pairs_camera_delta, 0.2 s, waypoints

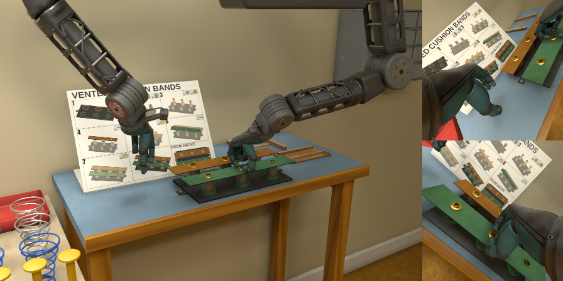R 86 85 1186, -2 94 34, -61 -28 74, 10, tips 17 28 106, 18 62 108, 6 43 70, -10 41 62. L -170 60 1073, 1 95 31, 0 31 -95, 51, tips 15 -14 125, 24 -80 125, 7 -80 125, -10 -40 66. Base. Camera 500, 0 -95 -31

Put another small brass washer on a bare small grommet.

R: position x=+0 y=+0 z=+0 grip=-2 thumb thumb_x=+0 thumb_y=+1 thumb_z=-1 index index_x=+0 index_y=-1 index_z=+0 ring ring_x=+0 ring_y=+0 ring_z=+1 | L: position x=+0 y=+0 z=+0 grip=-1 thumb thumb_x=+0 thumb_y=+1 thumb_z=+0 index index_x=+0 index_y=+0 index_z=+0 middle middle_x=+0 middle_y=+0 middle_z=+0 ring ring_x=+0 ring_y=+0 ring_z=-1 | base forward=+0 left=+0 turn_left=+0.0
